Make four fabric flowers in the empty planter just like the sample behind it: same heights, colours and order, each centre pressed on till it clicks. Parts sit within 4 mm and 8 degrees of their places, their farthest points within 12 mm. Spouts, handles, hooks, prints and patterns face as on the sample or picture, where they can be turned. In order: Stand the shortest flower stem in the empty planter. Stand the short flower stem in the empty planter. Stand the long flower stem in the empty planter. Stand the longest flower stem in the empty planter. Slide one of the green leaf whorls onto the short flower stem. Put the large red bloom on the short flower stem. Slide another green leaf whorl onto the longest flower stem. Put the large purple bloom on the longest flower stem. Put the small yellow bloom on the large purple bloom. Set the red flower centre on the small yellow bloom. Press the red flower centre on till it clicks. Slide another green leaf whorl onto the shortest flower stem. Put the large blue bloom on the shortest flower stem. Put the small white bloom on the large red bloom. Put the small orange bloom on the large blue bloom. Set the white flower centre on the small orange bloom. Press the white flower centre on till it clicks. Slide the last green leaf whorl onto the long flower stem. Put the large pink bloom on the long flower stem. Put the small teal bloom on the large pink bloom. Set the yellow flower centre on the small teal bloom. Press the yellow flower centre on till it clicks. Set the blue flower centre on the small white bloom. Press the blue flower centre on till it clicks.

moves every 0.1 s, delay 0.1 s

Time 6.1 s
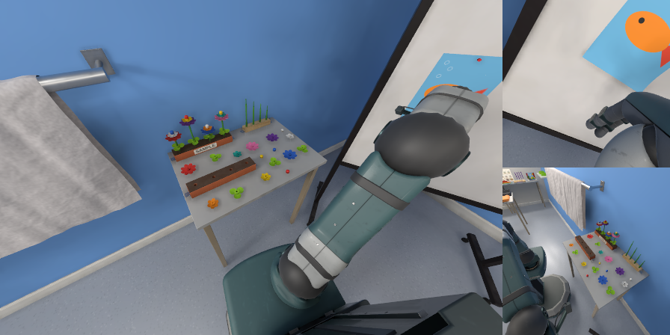C548 R645603373500600500577500564096t515488623i521606624m504606625e559541295

hold
B500500496
B500500485
B500500470
R501500499 B500500454
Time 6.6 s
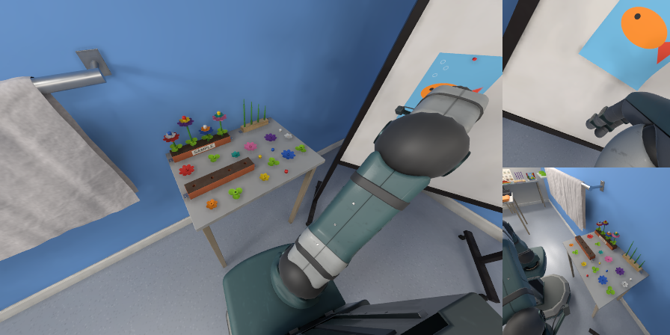C548 R646603373500600500577500564096t515488623i521606624m504606625e558541295

B500500442
B500500432
R501500500 B500500426
B500500422
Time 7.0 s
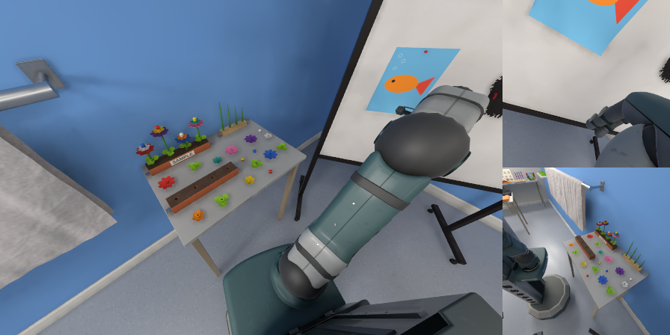C548 R646603373500600500577500564096t515488623i521606624m504606625e558541295

B500500422
B500500426
B500500433
B500500442
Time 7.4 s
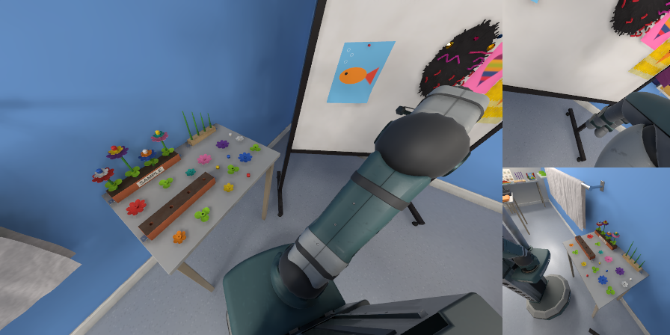C548 R646603373500600500577500564096t515488623i521606624m504606625e558541296

B500500454
R499500500 B500500469
B500500484
R498500501 B506500495
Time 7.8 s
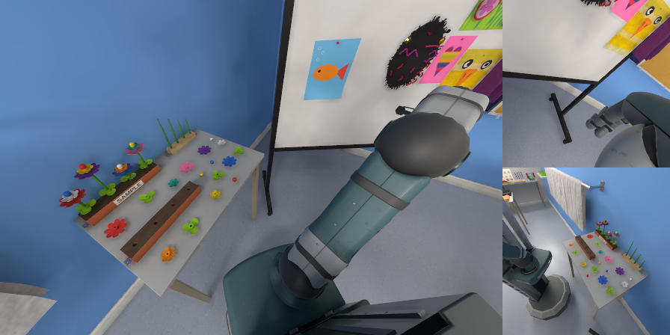C548 R646603373500600500577500564096t515488623i521606624m504606625e558541295

B520500500
B536500501
B545500500
B544500500
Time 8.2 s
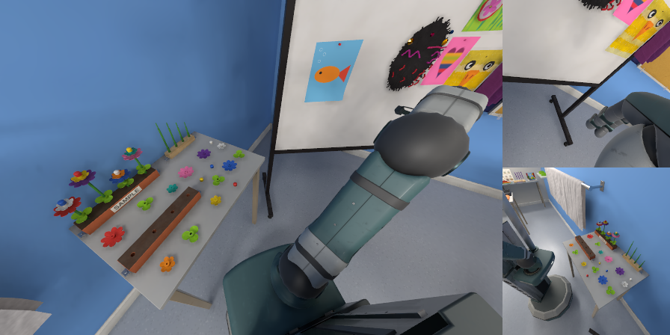C548 R645603373500600500577500564096t515488623i521606624m504606625e559541293

R501499498 B532500500
hold
hold
R501499498
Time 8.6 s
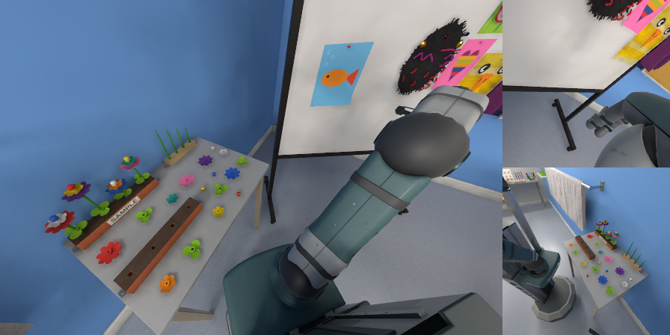C548 R646603373500600500577500564096t515488623i521606624m504606625e559541294

hold
hold
hold
hold
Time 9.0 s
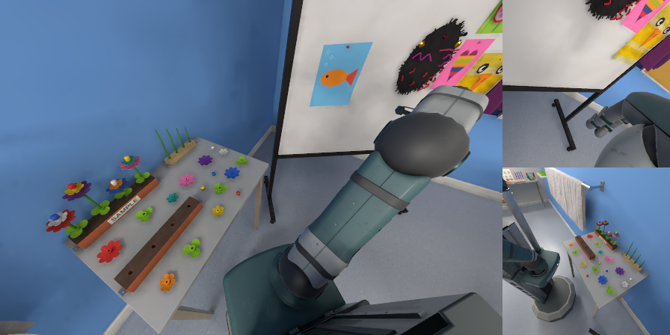C548 R646603373500600500577500564096t515488623i521606624m504606625e559541295

hold
hold
Ri499500500m500491500
Ri497500500m500470494
Ri495500500m501447474
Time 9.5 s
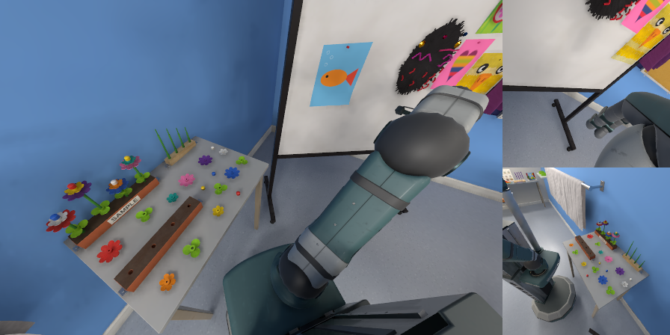C548 R646603373500600500577500564096t515488623i521606624m504602625e559541295

Ri495500500m502448453
Rm502467456
Rm501489473
hold
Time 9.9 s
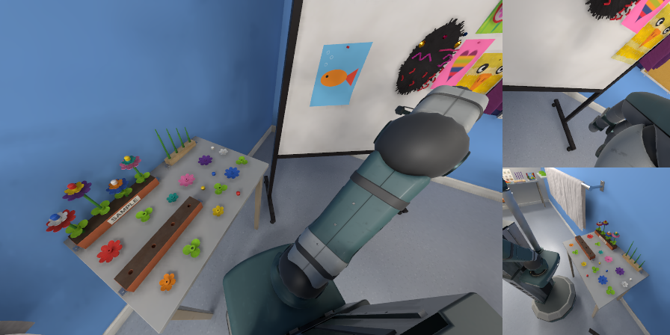C548 R646603373500600500577500564072t515488623i516605624m506544580e559541295

Rm500500497
hold
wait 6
R492501501500499500500t500503501i500494501
R481501502500498500500t500512502i500483502
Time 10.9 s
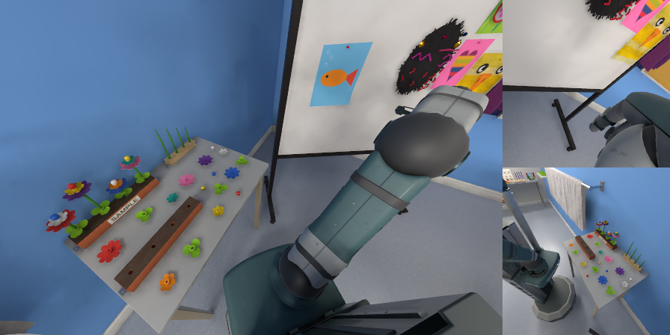C548 R645603373500600500577500564072t515488623i515605624m506544574e559541295

R464502504501496500500t500511501i500483501
R452503505501495501500t500513500i500487500
R444504507502495502500t500509500i500489500
R442504507503496503500t500511500i500487500
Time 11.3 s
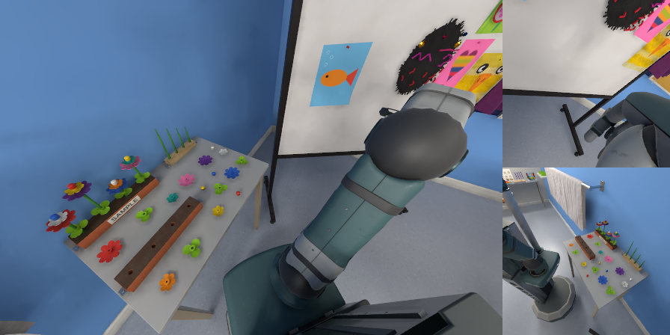C548 R630605375499600501573500569049t515501624i515587625m506544574e551537291

R441505507503497504500t500513500i500487500
R441505507504498505500t500511500i500488500
R441504508504499505500t500510500i500489500
R441504508505499506500t500509500i500495500
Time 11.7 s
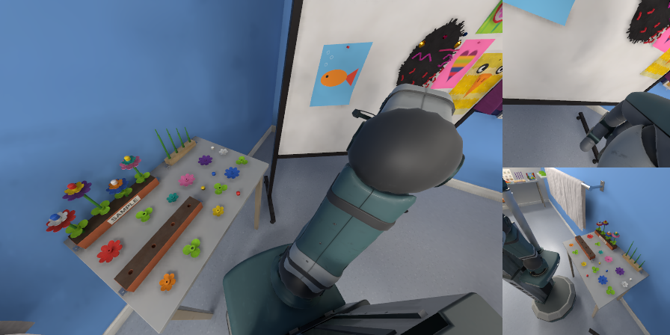C548 R607607377494600507570499571028t515514625i515572625m506544574e540533284

R441505508505499506500t500509500i500495500
R441505508505499506500t500510500
R440505508506498507500t500504499i500492499m500500499
R440505507506498507500t500504500i500499500m500499500
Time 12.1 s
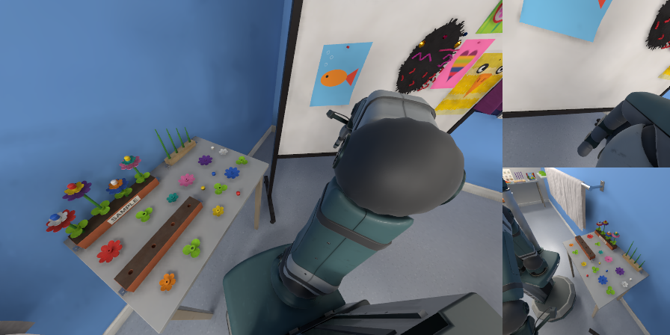C548 R583608380486598514569499573015t515525625i516566626m506544574e533532277

R440505507506497507500t500507498i500493498m500500499
R440504508506497507500t501515496i502487496m500500497
R440505508505496507500t500501500i500502500m500500501
R439505508505495507500
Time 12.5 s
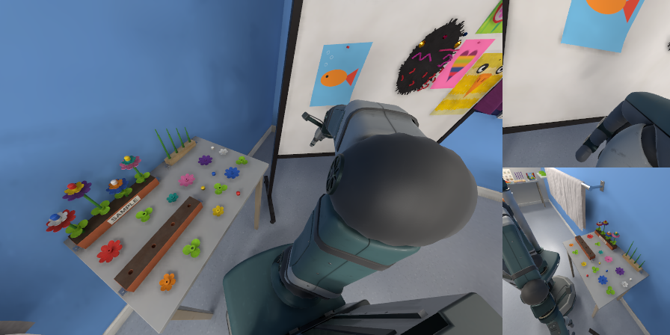C548 R559610383477595521566499575000t516535622i517556623m506544572e529531270

R439505508505494507500m500500502
R439505508505493507500
R439505508504492506500
R440505508504491506500
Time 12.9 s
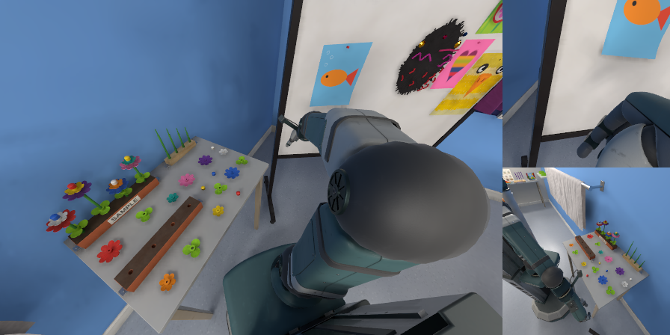C548 R536612386467591525559500581010t515529624i516564625m506544574e528531267

R439505508503490505500
R439505509502490504500
R439504509502489504500
R443504508501489503500
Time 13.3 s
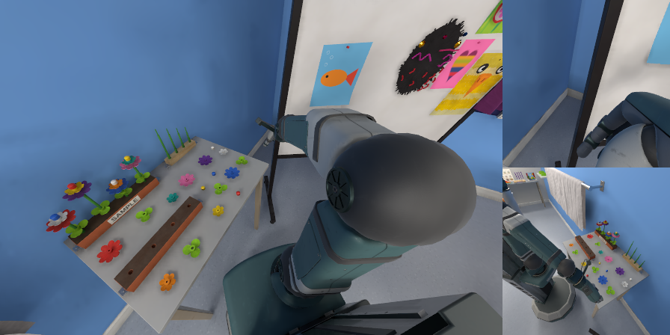C548 R512614389458588523548500588010t515528624i516565625m506544574e529531270

R455503506501491502500
R469502505501494501500
R483501502
R493500500500499500500
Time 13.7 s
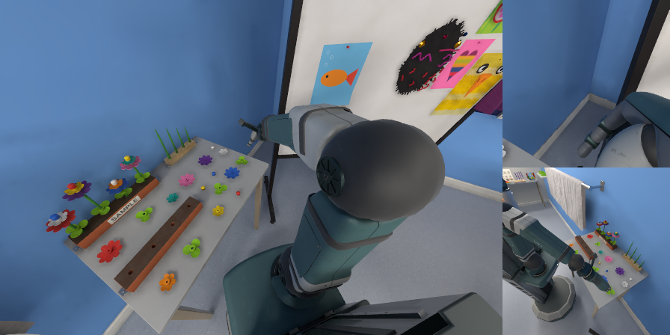C548 R496615391454587519538500592010t515528624i516565625m506544574e528532275

hold
hold
R492499504500498500500
R483498509500497500500
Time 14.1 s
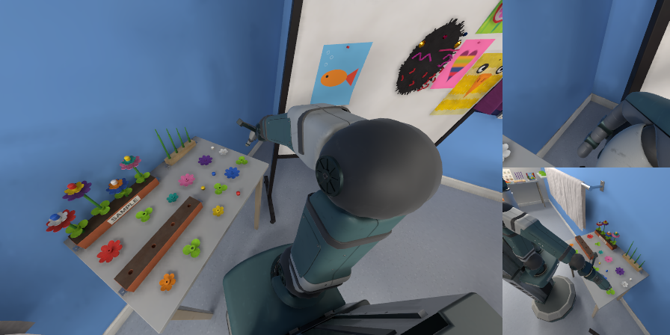C548 R495615391454587519537500593010t515528624i516565625m506544574e528532276

R469499516500494500500
R457500521500491499500
R449500525499489498500
R447500526499489498500
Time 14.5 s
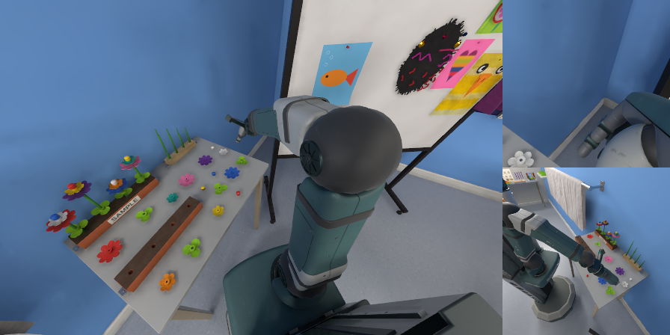C548 R482615397453587514528500596010t515528624i516565625m506544574e525533284

R446500525500489498500
R445501525500489497500
R445501526500489497500
R445501526500490497500
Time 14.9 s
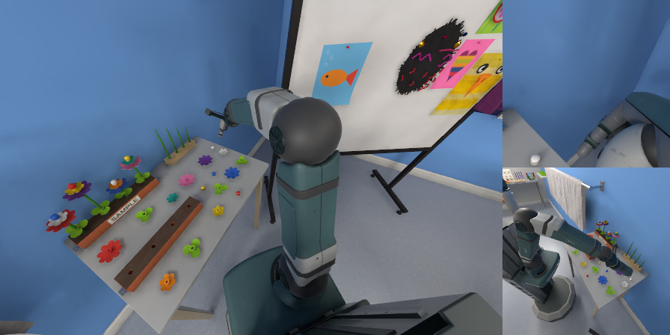C548 R460615408456590505513500599010t515528624i516565625m506544574e517537298

R445502525500490497500
R445502525500490497500
R445503526501491497500
R446504525501492498500
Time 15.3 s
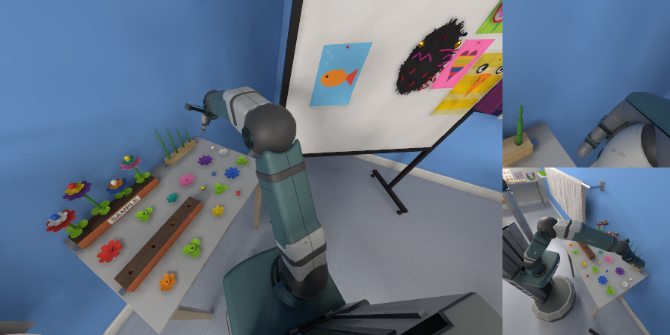C548 R438616418460592499499501600010t515528624i516565625m506544574e506547313

R448506524501493499500
R451507523501494499500
R463509518501496500500
R477509511
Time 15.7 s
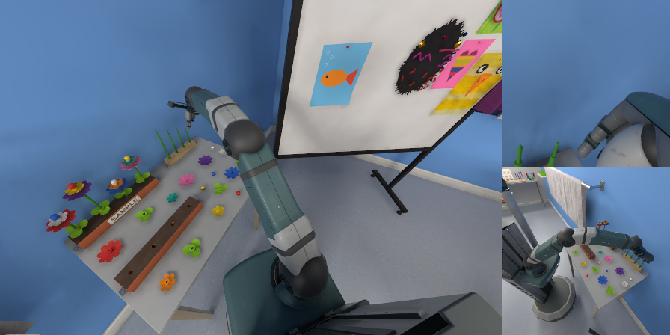C548 R418619427463593495489500599010t515528624i516565625m506544574e493563326

R489505504501499501500
hold
R500500500500500500500
hold
hold
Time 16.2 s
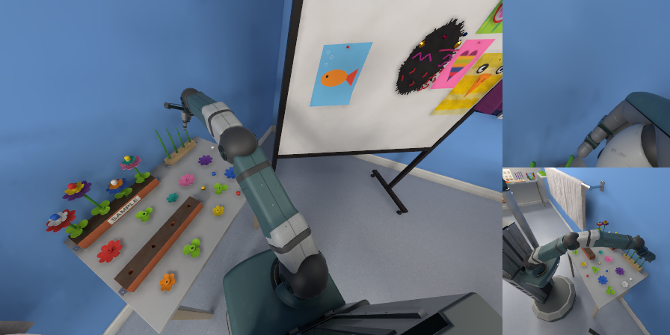C548 R414621429463593495488500599010t515528624i516565625m506544574e489570330

R497501506
R494502510
R492506512
R494508510
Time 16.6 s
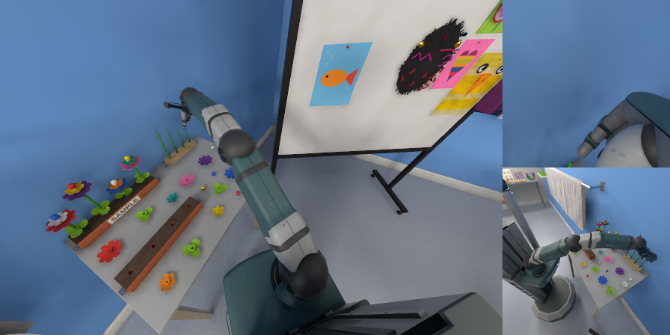C548 R412622432463593495488500599010t515528624i516565625m506544574e488574331

R496512506
R499516502
R500521500
R500525500
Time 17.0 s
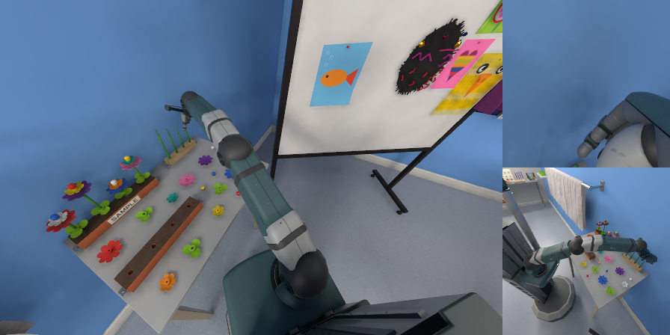C548 R411627434463593495488500599010t515528624i516565625m506544574e486580334

R500525500
R500519500
R501510500
hold
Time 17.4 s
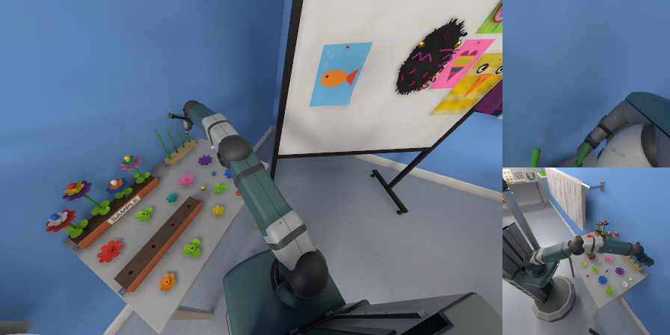C548 R411636434463593495488500599010t515528624i516565625m506544574e486581334

hold
hold
Rt500505500i500497500
hold
hold
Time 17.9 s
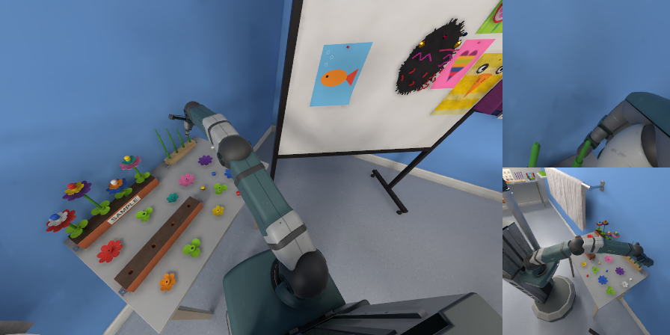C548 R411636434463593495488500599010t515529624i516564625m506544574e486581334

Rt500504500i500497500
Rt500504500i500497500
Ri500497500
Rt500504500i500496500
